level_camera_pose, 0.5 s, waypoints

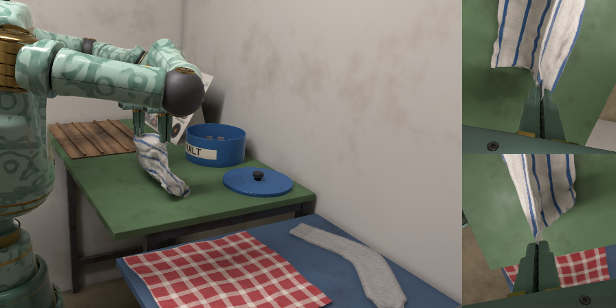R -150 357 1154, 0 100 0, 86 0 50, 2. L -253 396 1333, 0 100 0, -86 0 -51, 2. Base. Camera 537, 2 32 95, 100 -7 0
R462589538500600500586500550002 L437599583500600500414500449002 B500500500

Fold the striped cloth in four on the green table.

R453600533500600500587500550000 L427610578500600500414500449000
